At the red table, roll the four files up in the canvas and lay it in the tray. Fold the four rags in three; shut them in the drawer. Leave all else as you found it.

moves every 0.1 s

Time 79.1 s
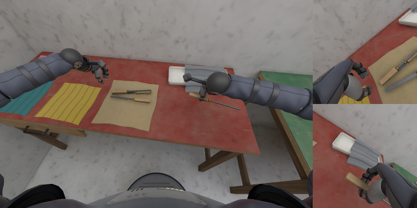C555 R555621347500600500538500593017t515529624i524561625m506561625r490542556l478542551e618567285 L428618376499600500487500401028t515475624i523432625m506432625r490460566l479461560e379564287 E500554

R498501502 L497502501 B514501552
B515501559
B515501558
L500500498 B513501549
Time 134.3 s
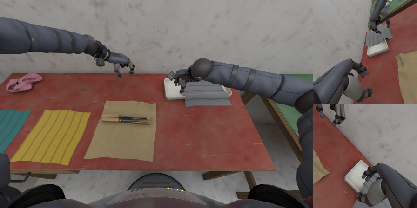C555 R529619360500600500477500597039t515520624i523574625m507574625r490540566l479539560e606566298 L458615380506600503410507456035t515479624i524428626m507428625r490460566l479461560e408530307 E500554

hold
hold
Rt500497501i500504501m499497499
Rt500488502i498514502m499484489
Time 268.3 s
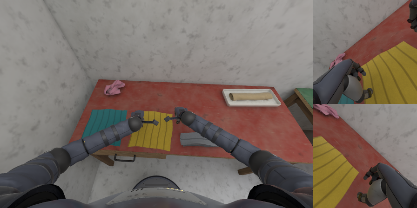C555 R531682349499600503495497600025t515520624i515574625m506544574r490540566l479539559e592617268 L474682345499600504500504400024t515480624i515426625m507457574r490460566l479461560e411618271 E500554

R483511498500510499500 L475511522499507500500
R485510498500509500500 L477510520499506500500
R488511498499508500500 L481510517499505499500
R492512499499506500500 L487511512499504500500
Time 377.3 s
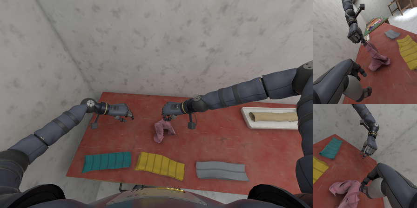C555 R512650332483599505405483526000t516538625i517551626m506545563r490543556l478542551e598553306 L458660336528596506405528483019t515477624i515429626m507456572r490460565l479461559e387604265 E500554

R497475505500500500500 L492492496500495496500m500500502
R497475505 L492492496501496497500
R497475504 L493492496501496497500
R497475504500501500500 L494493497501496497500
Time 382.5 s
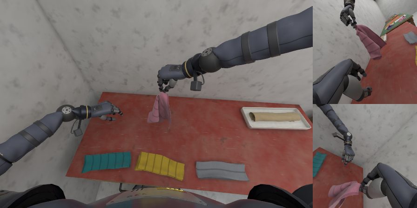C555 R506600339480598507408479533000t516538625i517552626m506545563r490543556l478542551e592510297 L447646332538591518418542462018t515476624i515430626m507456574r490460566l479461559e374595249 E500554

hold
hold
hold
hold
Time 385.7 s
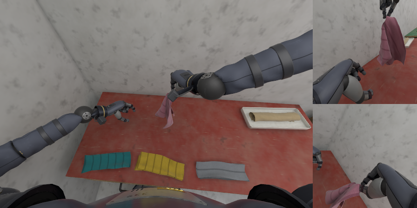C555 R518602341491596525465473590000t515538625i517551626m506545563r490543556l478542551e598516297 L465646335553585499453528417029t515483624i515423625m507456574r490460566l479461559e377596257 E500554

R505503499501513500500e503517508 L511502500493492495500
R505503499501513500500e501518508 L511502501493492494500
R505503499500513500500e500517508 L511502501493492494500
R505503499500512500500e494512508 L511502500493492494500
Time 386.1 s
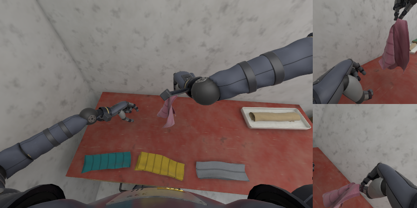C555 R521603340496596527484473595000t515538625i517551626m506545563r490543556l478542551e598524300 L470646335560580496465522409029t515483624i515423625m507456574r490460566l479461559e380600257 E500554

R505503499501512500500e491504508 L511502499494493494500
R505502499501513500500e488502508 L511503499494493494500
R504502499500513500500e487502508 L511503499494493494500
R504502500500513500500e487502508 L511503499495493494500
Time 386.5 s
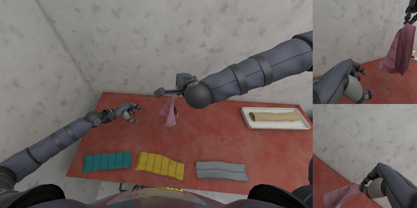C555 R523603340501596528502472596000t515538625i517551626m506545563r490543556l478542551e594525304 L475647335568573496477516404029t515483624i515423625m507456574r490460566l479461559e384605254 E500554

R505502500500513500500e487502507 L512503499495493493500
R505503500500513500500e487502507 L512503498495494493500
R504502499500511500500 L511503498496494494500
R503501499500509499500 L509502499496495496500
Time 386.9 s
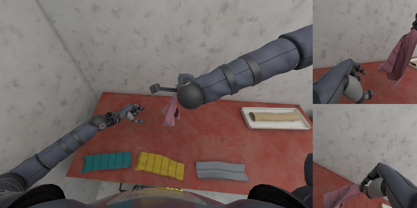C555 R525604340506596527519472594000t515538625i517551626m506545563r490543556l478542551e589526306 L480648334575566498488511401029t515483624i515423625m507456574r490460566l479461559e389612251 E500554

R502501500500507499500 L507502499497497497500
R502502500500505500500 L504501500499498498500
L502502499499499499500
R500501500
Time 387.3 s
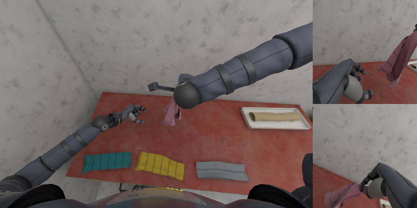C555 R526604340507596527525472593000t515538625i517551626m506545563r490543556l478542551e587527308 L482648334577564498490509401029t515483624i515423625m507456574r490460566l479461559e392614249 E500554

L500501500
hold
hold
hold
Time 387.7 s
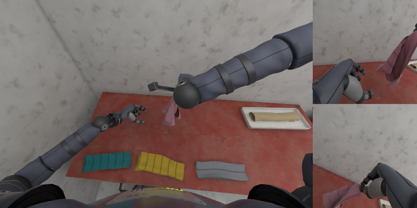C555 R526604340507596527525472593000t515538625i517551626m506545563r490543556l478542551e587527308 L482648334577564498490509401029t515483624i515423625m507456574r490460566l479461559e392614249 E500554

hold
hold
hold
hold
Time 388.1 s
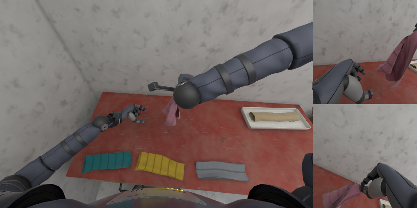C555 R526604340507596527525472593000t515538625i517551626m506545563r490543556l478542551e587527308 L482648334576564498490509401029t515483624i515423625m507456574r490460566l479461559e392614249 E500554

hold
hold
hold
hold
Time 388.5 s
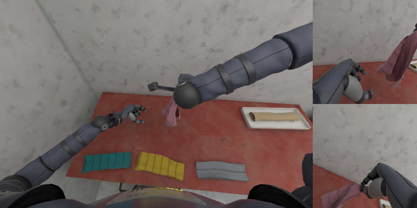C555 R526604340507596527525472593000t515538625i517551626m506545563r490543556l478542551e587527308 L482648334576564498490509401029t515483624i515423625m507456574r490460566l479461559e392614249 E500554

hold
hold
hold
hold
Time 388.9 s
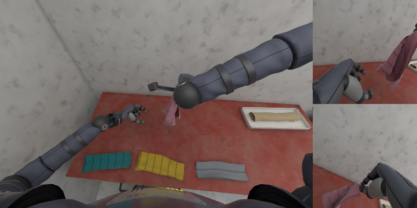C555 R526604340507596527525472593000t515538625i517551626m506545563r490543556l478542551e587527308 L482648334576564498490509401029t515483624i515423625m507456574r490460566l479461559e392614249 E500554

hold
hold
hold
L503502499500500498500t500498500i500501500
L507503497499500496500t500494500i500504500
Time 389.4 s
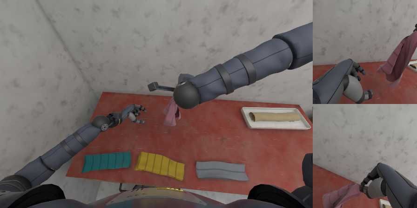C555 R526604340507596527525472593000t515538625i517551626m506545563r490543556l478542551e587527308 L483648334577564498490509401029t515483624i515423625m507456574r490460566l479461559e392614249 E500554

L512504496498500495500i500504500
L516504495497500493500i500505500
L518505494497500492500t500494499i500507499m500500499r500500499
L518505494498500493500t500500501i500502500m499500500r501500500
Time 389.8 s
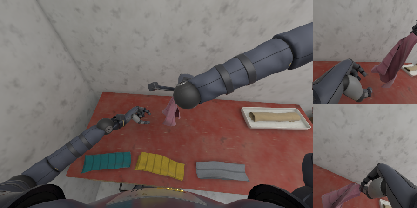C555 R526604340507596527525472593000t515538625i517551626m506545563r490543556l478542551e587527308 L489649332583556496491506401019t515477624i515429625m507456574r490459566l479461559e395616250 E500554

L518505494498501493500t500494499i500506499m500500499r500500499
L518506495498501494500t500502501i500498501m500500501r500500501
L518507496499500496500
L519507497499500497500
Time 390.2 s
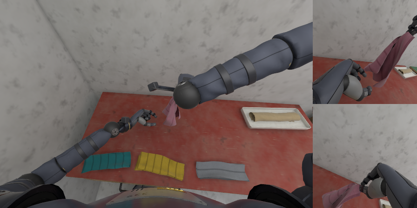C555 R526604340508596527525472593000t515538625i517551626m506545563r490543556l478542551e587527308 L497651330588548494491504401018t515476624i515430626m507456574r490460566l479461559e399619250 E500554

L519507497
L519507498
L518508498
L517507498
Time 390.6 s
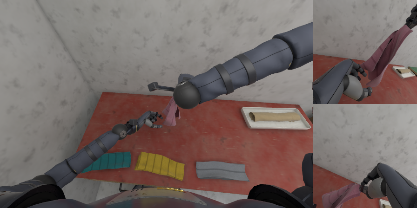C555 R526604340507596527525472593000t515538625i517551626m506545563r490543556l478542551e587527308 L506654329588547493490504401020t515477625i515429626m506456575r490460566l479461559e406623250 E500554

L514505499
L510504499
L506503499
hold
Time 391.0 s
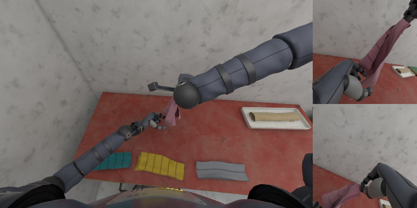C555 R526604340507596527525472593000t515538625i517551626m506545563r490543556l478542551e587527308 L510655328588547494491504401020t515477625i515429626m506456575r490460566l479461559e411626249 E500554

hold
hold
Lt500494500i500506500
hold
Lt500494500i500506500
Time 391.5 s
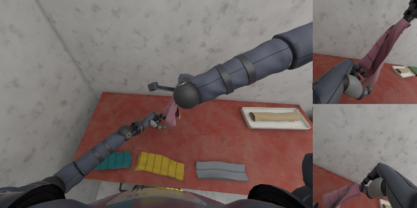C555 R526604340507596527525472593000t515538625i517551626m506545563r490543556l478542551e587527308 L510655328588547494491504401012t515472625i516434626m507456575r490460566l479461559e411626249 E500554

Lt500495500i500506500
Lt500495500i500506500
Lt499495500i500507500
Lt500495500i501507500
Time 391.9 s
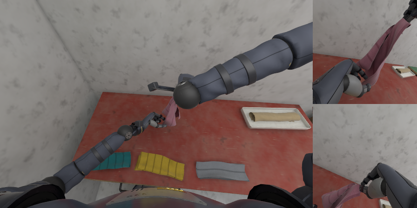C555 R526604340507596527525472593000t515538625i517551626m506545563r490543556l478542551e587527308 L510655328588547494491504401003t515467625i516441626m507456575r490460566l479461559e411626249 E500554

Lt500495500i501507500
Lt500494499i501507499
Lt500494500i501507499
Lt500495500i501506499
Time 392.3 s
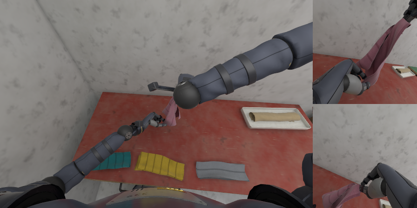C555 R526604340507596527525472593000t515538625i517551626m506545563r490543556l478542551e587527308 L510655328588547494491504401000t515462625i516446626m506456575r490460566l479461559e411626249 E500554

Lt500494500
Lt500492499i501507498
Lt500489496i501509497m500500499r500500499
Lt502477491i503521491m500500497r500500497l500500498
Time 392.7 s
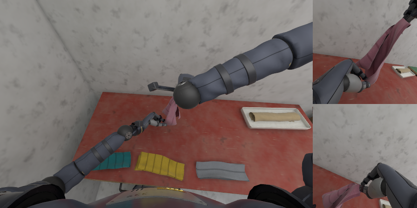C555 R526604340507596527525472593000t515538625i517551626m506545563r490543556l478542551e587527308 L510655328588547494491504401000t515462626i516447626m506456574r490460566l479461559e411626249 E500554

Lt504467484i506532484
Lt504464483i506534482m500500497r500500497l501500497
Lm500500497r500500497
Lt504464482m500500497r500500497l501499497
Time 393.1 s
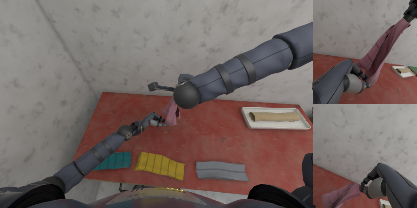C555 R526604340507596527525472593000t515538625i517551626m506545563r490543556l478542551e587527308 L510655328588547494491504401000t515463626i517448626m507456570r490460562l479461556e411626249 E500554

Lm500500497r500500497
Lm500500497r500500497l500500498
Lm500500497l500500498
Lm500500497r500499497l500500498
R500501500 L498500501500500501500m500500497l500499498
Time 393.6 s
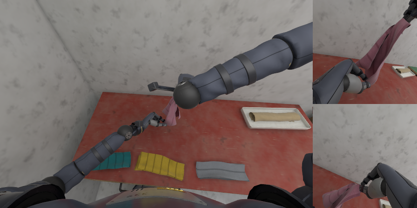C555 R526604340507596527525472593000t515538625i517551626m506545563r490543556l478542551e587527308 L510655328588547493491504401000t515463626i517449626m507456565r490459558l479460553e411626249 E500554

R500502501 L494499503500500502500m500500497
R500502502 L490497505501500503500m500499498r500499499l500499499
R499503503500499500500 L486496508502500505500l500499499
R499503504499498500500 L482495509501499506500r499499499
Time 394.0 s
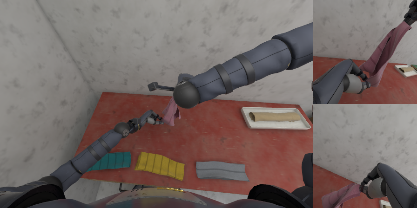C555 R526605341507596527524472593000t515538625i517551626m506545563r490543556l478542551e587527308 L505654331585552495491505401000t515463626i517449626m507455563r490458557l478459551e409625250 E500554

R500503504 L481495510501499506500r499499499
R500503504500499501500 L482495510502500506500
R499504504500499501500 L482494510502500507500
R499504505500498500500 L481494510502500507500
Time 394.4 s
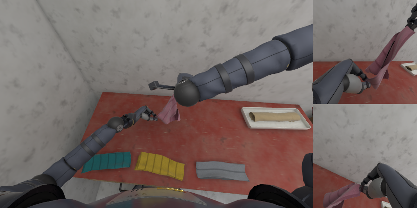C555 R525606343506596526522473594000t515538625i517551626m506545563r490543556l478542551e588528308 L497651335579561496491506401000t515463626i517449626m507455563r490457556l478459551e406623251 E500554

R499504505499498500500 L482494510502500507500
R500504504499498500500 L482493510502499507500
R500505504 L483492510502499507500
R500506505499498500500 L483492510502499507500
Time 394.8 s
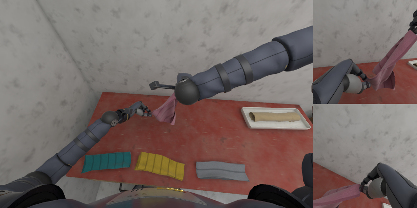C555 R525608345505597525520474595000t515538625i517551626m506545563r490543556l478542551e588529308 L489648340572569499491508401000t515463626i517449626m507455563r490457556l478459551e402620253 E500554

R499506505 L483491510502500507500
R499506505499498501500e499500500 L484490510502500508500
R499507506499498501500 L485490511502499508500
R499507506499498500500 L485490511502499508500
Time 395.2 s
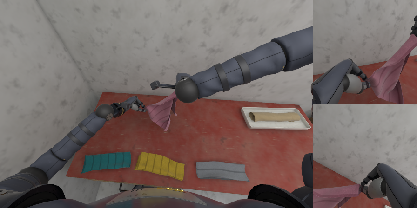C555 R525610347504597524517476596000t515538625i517551626m506545563r490543556l478542551e589530308 L481644345564577502491510401000t515463626i517449626m507455563r490457556l478459551e399618256 E500554

R499508505499498500500 L486489510502499508500
R499508506499498500500 L487487511503499508500
R500508506499498500500 L488487511503499509500
R499508506499498501500 L489486511502499509500
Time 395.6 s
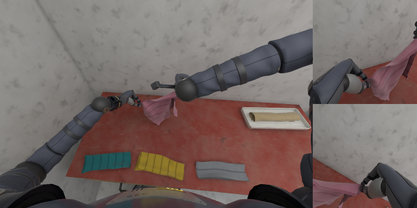C555 R524614350503597522514478596000t515538625i517551626m506545563r490543556l478542551e589532308 L475638350553584506491513401000t515463626i517449626m507455563r490457556l478459551e397615260 E500554

R499508506499498501500 L490485511502499508500
R498508506499498500500 L491484511502499508500
R498507506499499500500 L492484511502499508500
R498507506499499500500 L493483511502499508500
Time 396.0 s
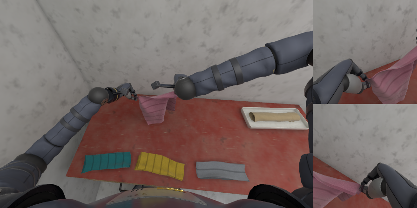C555 R523617353503598520512480597000t515538625i517551626m506545563r490543556l478542551e589534309 L471631355542590510491515402000t515463626i517449626m507455563r490457556l478459551e396612266 E500554

R498508506499498500500 L493483511502499508500
R499508506498498500500 L494484511502499508500
R499507506 L494484511502499508500
R499506505499499501500 L495486509502499507500
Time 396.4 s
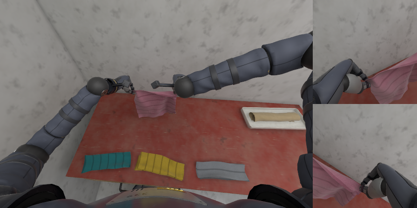C555 R523620355502598518510482598000t515538625i517551626m506545563r490543556l478542551e588536310 L467624360531594513491517402000t515463626i517449626m507455563r490457556l478459551e397609273 E500554

R499505503 L495490507502499506500
R499503502 L497494504
R499502501
hold
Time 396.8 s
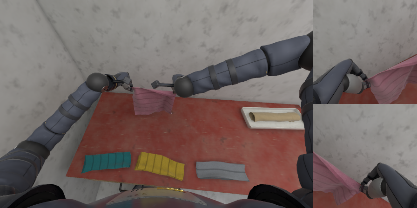C555 R522621356501598518509482598000t515538625i517551626m506545563r490543556l478542551e588537310 L466621361527595514491518402000t515463626i517449626m507455563r490457556l478459551e398607275 E500554

hold
hold
hold
hold
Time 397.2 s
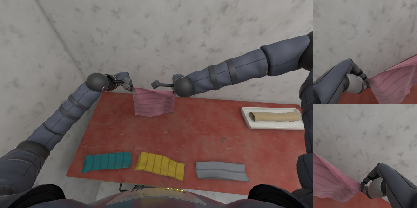C555 R522621356501598518509482598000t515538625i517551626m506545563r490543556l478542551e588537310 L466621361528595514491518402000t515463626i517449626m507455563r490457556l478459551e397607275 E500554

hold
hold
hold
hold
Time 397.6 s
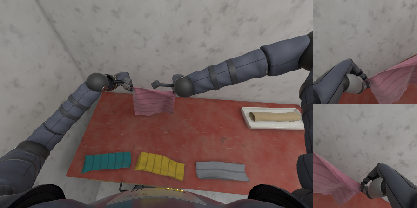C555 R522621356501598518509482598000t515538625i517551626m506545563r490543556l478542551e588537310 L466621361528595514491518402000t515463626i517448626m507455563r490457556l478459551e398607275 E500554

hold
hold
hold
hold
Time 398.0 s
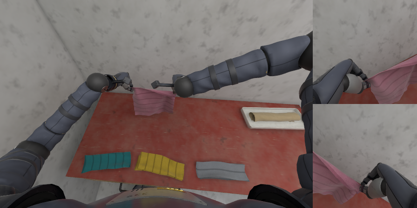C555 R522621356501598518509482598000t515538625i517551626m506545563r490543556l478542551e588537310 L466621361528595514491518402000t515463626i517448626m507455563r490457556l478459551e398607275 E500554

hold
hold
hold
hold
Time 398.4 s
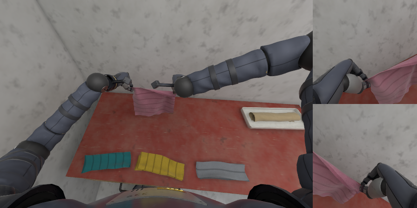C555 R522621356501598518509482598000t515538625i517551626m506545563r490543556l478542551e588537310 L466621361528595514491518402000t515463626i517448626m507455563r490457556l478459551e398607275 E500554

hold
hold
hold
hold
hold
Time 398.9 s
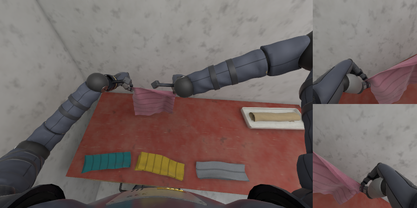C555 R522621356501598518509482598000t515538625i517551626m506545563r490543556l478542551e588537310 L466621361528595514491518402000t515463626i517448626m507455563r490457556l478459551e398607275 E500554

hold
hold
hold
hold
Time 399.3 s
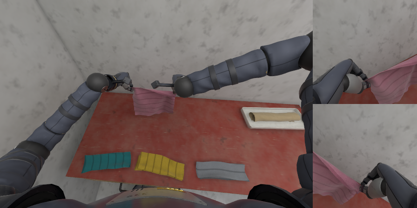C555 R522621356501598518509482598000t515538625i517551626m506545563r490543556l478542551e588537310 L466621361528595514491518402000t515463626i517448626m507455563r490457556l478459551e398607275 E500554

hold
R501503503499500500500e498497500 L500502503
R501506507 L501504507501500501500
R501509513 L502505512
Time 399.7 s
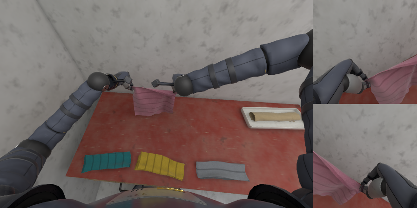C555 R523622358501599517509483598000t515538625i517551626m506545563r490543556l478542551e587536310 L467622364527595515490518402000t515463626i517448626m507455563r490457556l478459551e398607276 E500554

R501511516499500500500e501512502 L502507516501499501500
R502513518e503519502 L502508517501499501500
R503513519499500500500 L502508517501500502500
R503513518 L502507517501500502500
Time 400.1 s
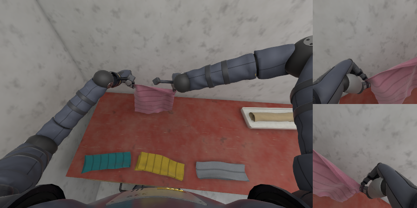C555 R523627366502599515509485598000t515538625i517551626m506545563r490543556l478542551e587543311 L467625371525596516491519402000t515463626i517448626m507455563r490457556l478459551e402607280 E500554

R501513517 L502508516
R501514517499500500500 L501509516502499501500
R501516516 L501512514502499502500
R501519510499500500500 L501515509502500502500
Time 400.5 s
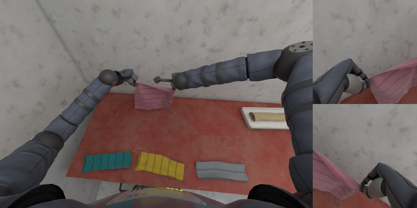C555 R524634373502599514509486599000t515538625i517551626m506545563r490543556l478542551e585547312 L468630378522596518491521403000t515463626i517448626m507455563r490457556l478459551e406608283 E500554

R501521504498500500500 L501518503503500502500
R500521497498500501500e495509503 L500520496503499502500
R499520492498500501500e496509501 L500520491503499501500e497508489
R499519489498500500500e499509500 L499519488503500501500
